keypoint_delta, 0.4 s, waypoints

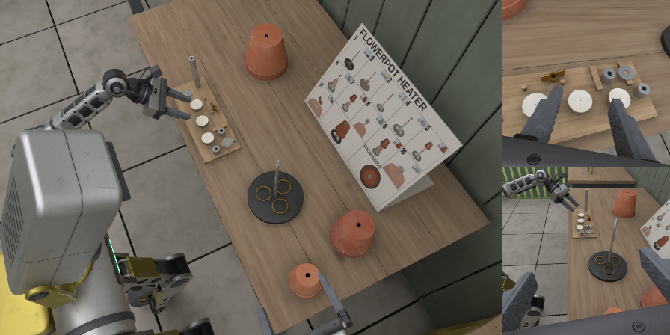R 51 735 108, -31 35 88, 88 -25 41, 110. L -220 979 680, 79 61 3, 3 0 -100, 50. Base. Camera 1079, -3 90 44, 100 3 0

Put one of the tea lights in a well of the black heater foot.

R500500500 L534549502500499501500499501 B500500500
